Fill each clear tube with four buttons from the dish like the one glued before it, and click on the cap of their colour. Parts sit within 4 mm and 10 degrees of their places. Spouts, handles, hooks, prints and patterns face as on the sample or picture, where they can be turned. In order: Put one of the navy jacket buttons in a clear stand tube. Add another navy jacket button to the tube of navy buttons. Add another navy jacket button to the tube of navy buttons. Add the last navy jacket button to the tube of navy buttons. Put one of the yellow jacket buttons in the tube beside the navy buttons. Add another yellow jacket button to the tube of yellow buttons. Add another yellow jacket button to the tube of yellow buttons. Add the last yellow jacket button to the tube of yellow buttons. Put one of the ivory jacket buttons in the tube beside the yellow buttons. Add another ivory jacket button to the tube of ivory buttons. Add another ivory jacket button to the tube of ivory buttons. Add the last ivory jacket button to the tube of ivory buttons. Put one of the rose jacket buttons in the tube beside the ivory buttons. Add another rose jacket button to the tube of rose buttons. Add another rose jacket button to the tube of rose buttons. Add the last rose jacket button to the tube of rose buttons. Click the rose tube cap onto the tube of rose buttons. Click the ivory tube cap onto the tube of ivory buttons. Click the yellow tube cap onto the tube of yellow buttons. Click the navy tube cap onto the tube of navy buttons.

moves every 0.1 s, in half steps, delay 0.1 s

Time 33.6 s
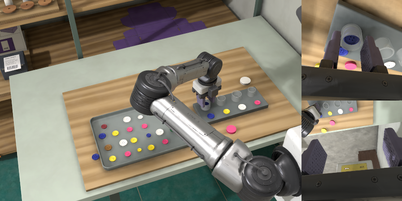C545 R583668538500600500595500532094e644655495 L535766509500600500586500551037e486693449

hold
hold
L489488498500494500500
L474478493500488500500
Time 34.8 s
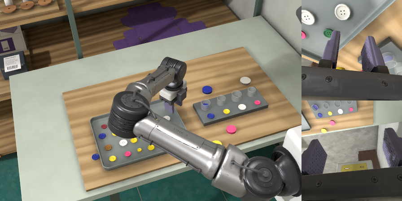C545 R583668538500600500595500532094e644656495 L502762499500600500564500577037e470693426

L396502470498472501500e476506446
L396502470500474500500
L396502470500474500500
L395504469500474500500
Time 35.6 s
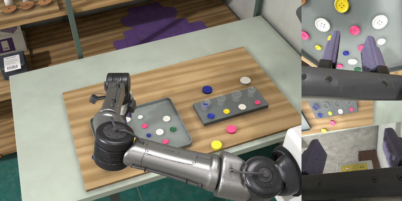C545 R583668538500600500595500532094e644655495 L456763485500600500529500596037e462698406

L428528478498478501500e496526493
L450536485499484503500e496530498
L476534492
L494526499500498500500
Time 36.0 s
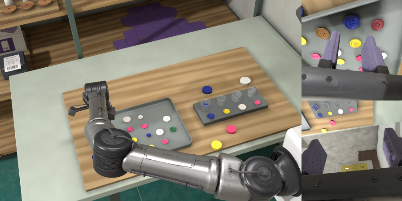C545 R583668538500600500595500532094e644655495 L440769481500600500513500599037e461703404

L500514500
hold
hold
L501510502
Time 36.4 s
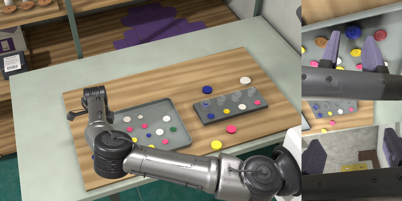C545 R583668538500600500595500532094e644655495 L439772480500600500512500599037e461705405

L501522502
L501524502500502500500
L500518500
L500510500
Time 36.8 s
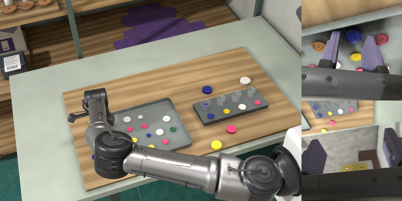C545 R583668538500600500595500532094e644655495 L439776480500600500512500599037e461706405

hold
hold
L500500500500500500463
hold
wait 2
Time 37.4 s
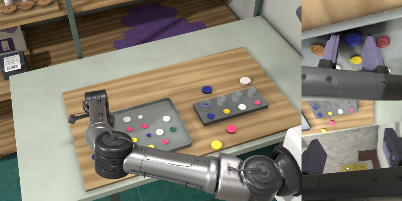C545 R583668538500600500595500532094e644655495 L439777480500600500513500599037e461707406

hold
hold
hold
hold
L500482500
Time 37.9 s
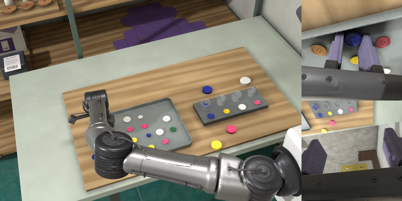C545 R583668538500600500595500532094e644655495 L439777480500600500513500599026e461707406

L504462502
L522444507
L544436512e502470492
L570446519e503470501
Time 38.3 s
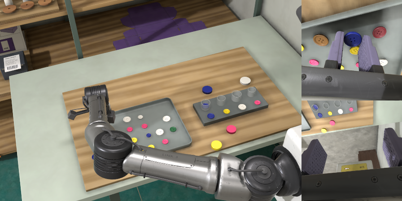C545 R583668538500600500595500532094e644655495 L440772481500600500513500599026e461704404

L590466524e505478511
L600484528e506486520
L601494529e509486528
L601498529
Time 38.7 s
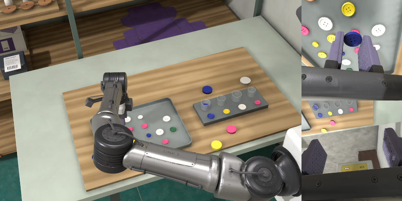C545 R583668538500600500595500532094e644655495 L459762486500600500513500599026e462699406

L603498528
L603498528
L601500529e519484547
L601500529
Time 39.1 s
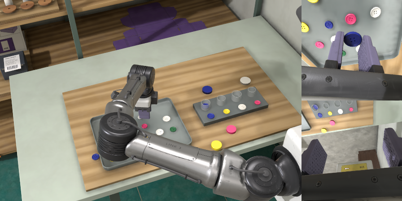C545 R583668538500600500595500532094e644655495 L478761491500600500513500599026e465697414

L601498529
L600498528
L601498526e534484559
L603498528
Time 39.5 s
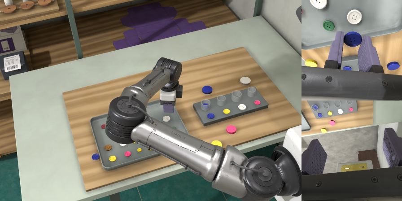C545 R583668538500600500595500532094e644655495 L500761498500600500513500599026e470694427

L601498529
L595504528
L587506526
L570512519e541496547
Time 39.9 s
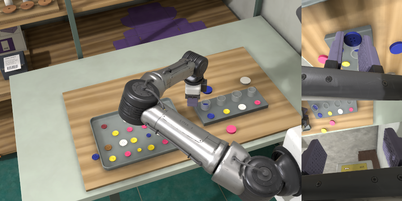C545 R583668538500600500595500532094e644655495 L525761505500600500513500599026e479692441

L552516514e529502533
L529516507e519504521
L512516504500502500500e507510510
L503512501e503506505
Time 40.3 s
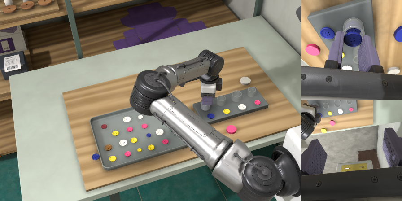C545 R583668538500600500595500532094e644655495 L537764508500600500513500599026e486693449

L500510500
hold
L500502500
hold
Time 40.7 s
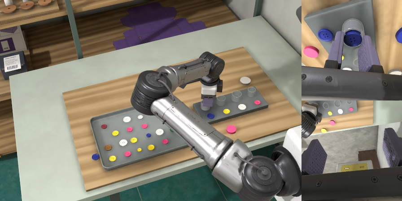C545 R583668538500600500595500532094e644655495 L537766508500600500514500599026e487694450

hold
hold
L500502500
hold
hold
L498500501500500500511
hold
L500500500
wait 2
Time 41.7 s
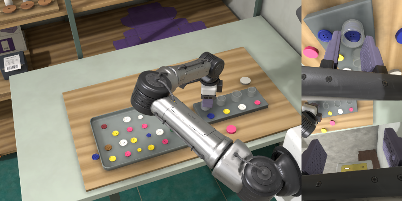C545 R583668538500600500595500532094e644655495 L537766508500600500514500599037e487694450

hold
hold
L492488496500498500500
L479478490500496500500
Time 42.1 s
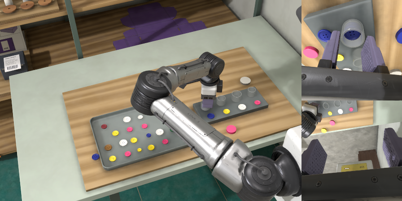C545 R583668538500600500595500532094e644655495 L537766508500600500514500599037e487694450

L451478477500494500500
L426484465500492500500
L410492459500492500500
L405498455500492500500e449500426
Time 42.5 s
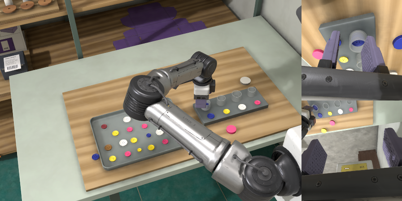C545 R583668538500600500595500532094e644655495 L528762504500600500509500600037e480692441

L405502455500492500500e452504424
L406502456500492500500e458508425
L405502455500492500500e463512426
L405500455500492500500e466512424
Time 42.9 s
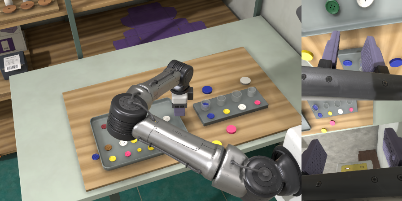C545 R583668538500600500595500532094e644655495 L507762494500600500503500600037e469694425

L405502455498492501500e471514428
L406502456498492501500e476514432
L406502456500492500500e480514429
L405502455500492500500e483518430
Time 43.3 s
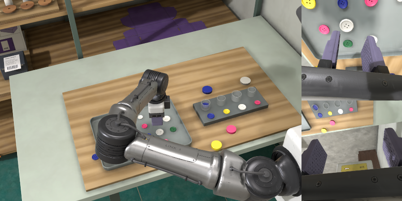C545 R583668538500600500595500532094e644655495 L486762484500600500497500600037e463696408

L405502455500492500500e487516437
L405502455501492502500
L405502457499492503500
L406502456498492501500
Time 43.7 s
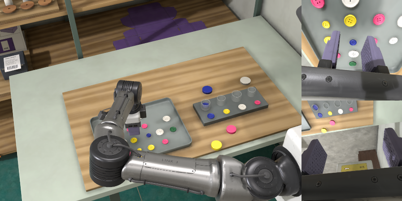C545 R583668538500600500595500532094e644655495 L466763474500600500491500600037e460700394

L406502456500492500500
L406506456500492500500
L409512457500492500500e500508474
L419518460500492500500e499508484
